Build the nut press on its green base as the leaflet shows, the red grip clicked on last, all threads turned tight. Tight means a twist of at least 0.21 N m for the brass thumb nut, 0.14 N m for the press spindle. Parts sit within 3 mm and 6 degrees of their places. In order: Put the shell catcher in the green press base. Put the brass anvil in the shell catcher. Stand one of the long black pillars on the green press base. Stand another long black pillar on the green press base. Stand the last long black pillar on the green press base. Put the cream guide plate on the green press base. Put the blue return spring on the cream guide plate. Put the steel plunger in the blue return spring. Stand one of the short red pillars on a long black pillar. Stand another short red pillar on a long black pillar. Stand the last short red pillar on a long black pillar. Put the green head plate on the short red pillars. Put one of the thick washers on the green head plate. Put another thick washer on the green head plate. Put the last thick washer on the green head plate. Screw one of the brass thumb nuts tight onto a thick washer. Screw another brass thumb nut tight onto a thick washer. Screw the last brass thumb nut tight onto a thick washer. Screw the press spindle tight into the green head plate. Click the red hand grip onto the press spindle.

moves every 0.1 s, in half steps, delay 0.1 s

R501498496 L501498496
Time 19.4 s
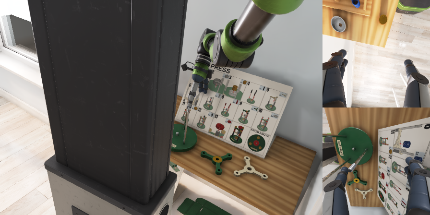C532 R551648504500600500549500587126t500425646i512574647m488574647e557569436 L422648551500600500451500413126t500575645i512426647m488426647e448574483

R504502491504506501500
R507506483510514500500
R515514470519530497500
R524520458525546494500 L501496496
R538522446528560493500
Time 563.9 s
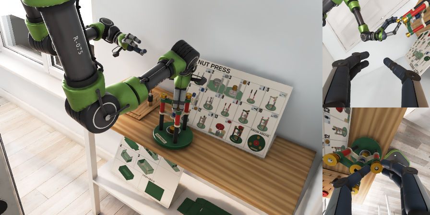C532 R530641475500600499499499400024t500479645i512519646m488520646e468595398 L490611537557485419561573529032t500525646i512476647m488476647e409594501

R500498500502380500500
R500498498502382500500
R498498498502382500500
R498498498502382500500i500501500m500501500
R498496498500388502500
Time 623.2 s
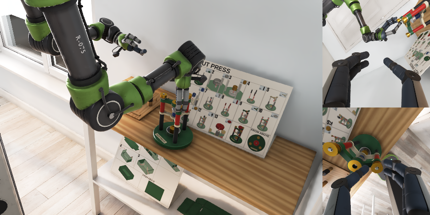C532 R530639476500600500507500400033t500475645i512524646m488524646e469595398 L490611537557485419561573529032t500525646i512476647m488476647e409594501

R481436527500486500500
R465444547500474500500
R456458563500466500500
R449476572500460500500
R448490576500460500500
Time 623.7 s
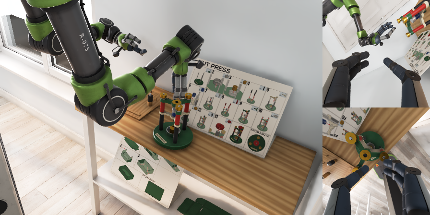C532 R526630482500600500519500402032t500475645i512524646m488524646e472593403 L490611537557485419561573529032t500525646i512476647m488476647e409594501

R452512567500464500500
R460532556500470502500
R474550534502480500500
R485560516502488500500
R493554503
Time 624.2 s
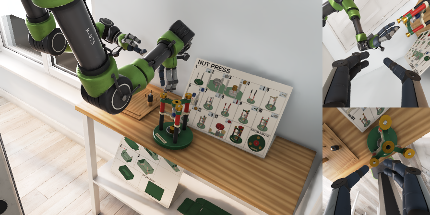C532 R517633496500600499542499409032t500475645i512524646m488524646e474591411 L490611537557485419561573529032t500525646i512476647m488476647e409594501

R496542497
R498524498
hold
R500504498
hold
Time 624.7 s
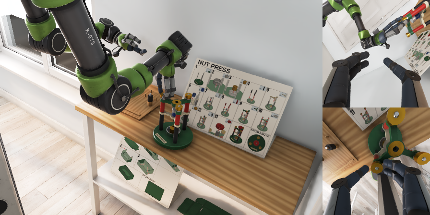C532 R516641496500600500544500410032t500475645i512524646m488524646e473591410 L490611537557485419561573529032t500525646i512476647m488476647e409594501

hold
hold
Rt500504500i500496500m500496500
hold
Rt500504500i500496500
Rt500504500i500496500m500496500
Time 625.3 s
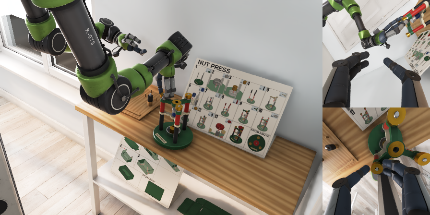C532 R516641496500600500544500410028t500477645i512522646m488522646e473591410 L490611537557485419561573529032t500525646i512476647m488476647e409594501

Rt500504500i500496500m500496500
Rt500504500i500496500
Rt500499500i500496500m500501500
Rt500501500i500501500m500501500
Rt500512495i500492497m500491497
R498498498t500521491i500485494m500484495
R498498498500506500500t500515494i500489496m500489496
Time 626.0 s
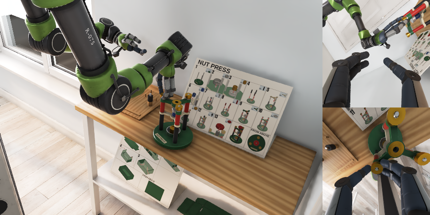C532 R516641496500600500544500410020t500481645i512517646m488519646e473591410 L490611537557485419561573529032t500525646i512476647m488476647e409594501

R498498498500518500500t500516494i500488496m500488496
R499496496500528500500t500518492i500486495m500486495
R498496498500534500500t500521490i500484493m500483494
R501496496500530500500t500524488i500481492m500481492
Rt500527486i500480491m500479491
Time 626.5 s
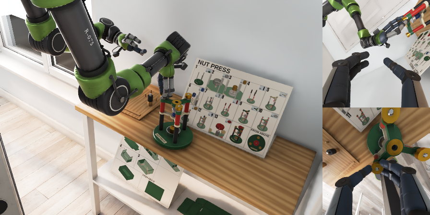C532 R516641497500600500533500405016t500483644i512516646m488517646e472592409 L490611537557485419561573529032t500525646i512476647m488476647e409594501

R499496496502510500500t500528485i500479490m500478490
hold
hold
hold
R498496498500518500500
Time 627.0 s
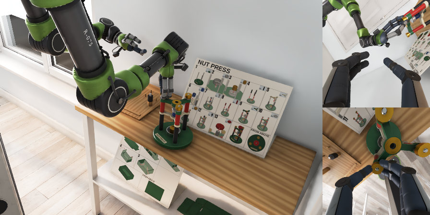C532 R516641497500600500525500403015t500483644i512515645m488517646e471592408 L490611537557485419561573529032t500525646i512476647m488476647e409594500

R498496498500530500500
R498496498500530500500
hold
hold
hold
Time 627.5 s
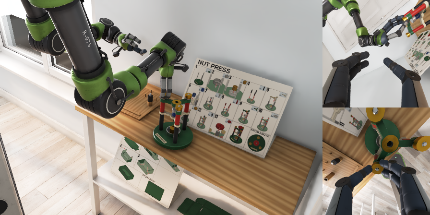C532 R516641497500600500512500401015t500484644i512515646m488517646e470593408 L490611537557485419561573529032t500525646i512476647m488476647e409594500

hold
R499496496502518500500
R499496496502532500500
R499496496502530500500
hold
hold
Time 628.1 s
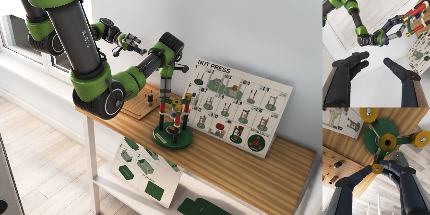C532 R516641497500600500501500400016t500483644i512515645m488517646e469593406 L490611537557485419561573529032t500525646i512476647m488476647e409594501

hold
R498496498500504500500
hold
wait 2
R498496498500514500500
R498496498500524500500
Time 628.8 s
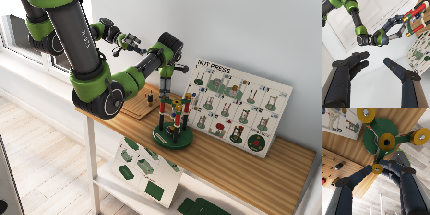C532 R516641497500600500498500400016t500484644i512515645m488517646e469593406 L490611537557485419561573529032t500525646i512476647m488476647e409594501

R499496496500524500500
hold
hold
hold
hold
Rt500514494i500489496m500488496 L500506498509498506500
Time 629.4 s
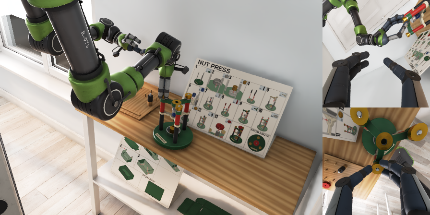C532 R516641497500600500488500401016t500483644i512515645m488517646e468593406 L490611537557485419561573529032t500525646i512476647m488476647e409594501

Rt500501500i500499500m500499500 L504516501518496513500
Rt500499500i500501500m500501500 L509530504532492524500
R496494497t500498500i500503500m500502500 L513540506543490532500
R497478495t500497500i500504500m500503500 L515548509554488540500
R495462491t500495500i500507500m500505500 L516554511559488545500
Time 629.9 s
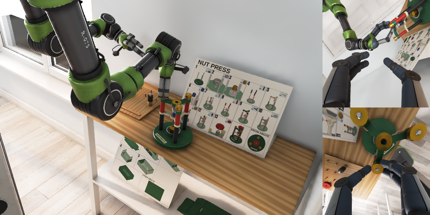C532 R516641497499600500487500401022t500480645i512518646m488520646e468593406 L492617538561507421549574545032t500525646i512476647m488476647e408594499

R490452474500504498500t500493500i500507500 L518558511561486547500
R484456451502506498500t500495500 L521558510560486549500
R476478420502508498500i500503500m500502500 L521558510558486551500
R470502397502508500500 L521560508558486553500
R466530382502510500500 L521562508557486555500
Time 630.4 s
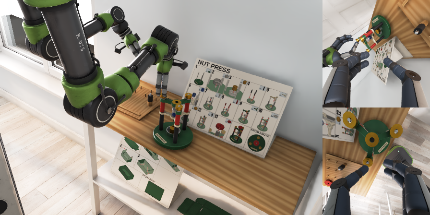C532 R514634488500600501483501401034t500474645i512525646m488525646e465595401 L496630542556558440520561577032t500525646i512476647m488476647e409595493

R466546380502510500500 L523562508557486555500
R466560382500510500500 L525564508555486557500
R469566387498510500500 L525568510555486558500
R471572389498510500500 L525578510552486560500
R474574394498510502500 L525582510551488558500
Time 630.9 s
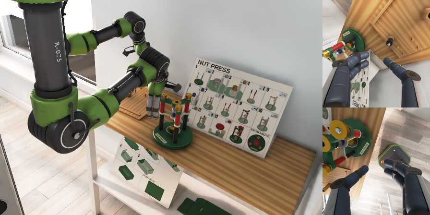C532 R507644464500600502477502403035t500474645i512525646m488525646e452597380 L500645544529592474492529595032t500525646i512476647m488476647e415595491

R476568404498510502500 L519586507544490548500
R478558417498508500500 L513584506534492537500
R483544438498506500500 L506570503520494522500
R487530457498504500500 L502550502
R492516478 L498528500503500505500
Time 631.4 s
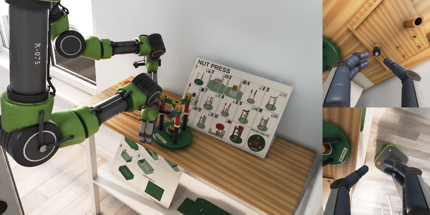C532 R503657447500600500471500404035t500474645i512525646m488525646e439594368 L503662546501600499482501598032t500525646i512476647m488476647e428591493

hold
hold
hold
hold
hold
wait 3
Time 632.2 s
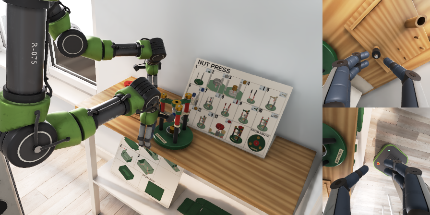C532 R502658445500600500470500405035t500474645i512525646m488525646e438594366 L503665547500600500482500598032t500525646i512476647m488476647e430590494

hold
L500514500
L500528502
L500542502
L498548500
L500544500
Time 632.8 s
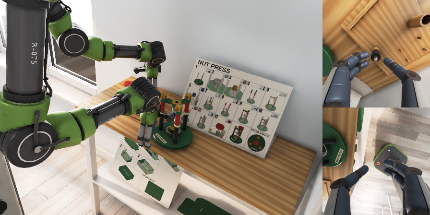C532 R502658445500600500470500405035t500474645i512525646m488525646e438594366 L504671547500600500482500598032t500525646i512476647m488476647e432589495

L498534498
L498520498
hold
hold
hold
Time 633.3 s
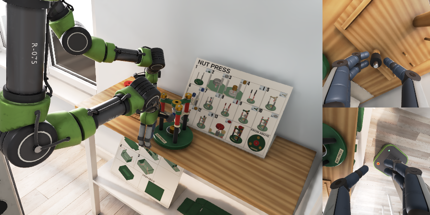C532 R502658445500600500470500405035t500474645i512525646m488525646e438594366 L504675547500600500482500598032t500525646i512476647m488476647e434588495

hold
R498500500
L498498502
hold
hold
L500498500
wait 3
Lt500495500i500505500m500505500
Li500506500m500506500
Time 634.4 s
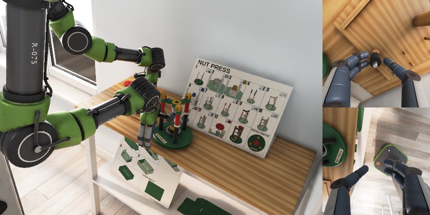C532 R502658445500600500470500405035t500474645i512525646m488525646e438594366 L504675547500600500482500598032t500525646i512476647m488476647e434588496

Lt500494500i500506500m500506500
Lt500494500i500506500m500506500
Lt500494500i500506500m500506500
Lt500499500i500501500m500506500
Lt500494498i500505498m500505498
Lt500487495i500510496m500509496
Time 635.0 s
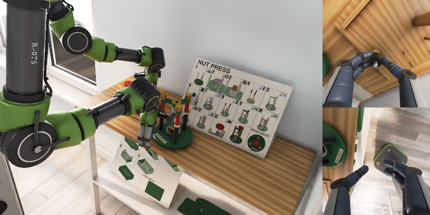C532 R502658445500600500470500405035t500474645i512525646m488525646e438594366 L504675547500600500482500598019t500519646i512482648m488483648e434588496

L498496500t500482492i500513495m500512495
L498478500t500485494i500511496m500510496
L498458498
L499436496m500511496
L502422488i500512495
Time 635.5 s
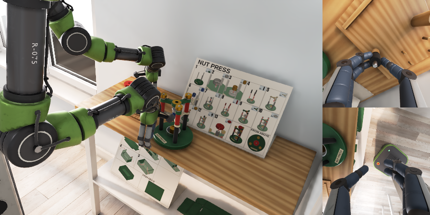C532 R502658445500600500470500405035t500474645i512525646m488525646e438594366 L504672547500600500482500598016t500517645i512483647m488484647e432589495

L510408469t500485494i500513495m500512495
L521398449500502500500
L532398424
L538402409500504500500
L542410400500504500500
